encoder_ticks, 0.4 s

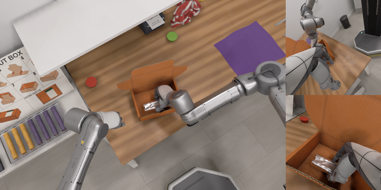R joints 65 37 -80 110 37 -78 114, 633 -16 23, -7 27 -96, 95 -28 -15, 26, tips 13 19 134, 16 74 135, 7 48 68, -11 46 60. L joints 62 60 -50 104 103 -79 -54, 619 226 134, 13 14 -98, 26 95 17, 41, tips 12 -12 134, 16 -90 135, 7 -47 80, -11 -43 71. Torso joints 717. Base. Camera 362 193 1136, 29 -14 -95, -53 -85 -3
2785,2475,1135,3299,2471,1166,3341,26,13,19,134,16,74,135,7,48,68,-11,46,60,2748,2732,1474,3230,3222,1154,1429,41,12,-12,134,16,-90,135,7,-47,80,-11,-43,71,717,0,0,2048

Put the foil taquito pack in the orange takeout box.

2784,2474,1134,3298,2469,1167,3342,29,13,17,134,16,77,135,7,48,68,-11,45,61,2748,2732,1474,3230,3222,1154,1429,41,12,-12,133,16,-89,136,7,-47,80,-11,-44,71,718,0,0,2048
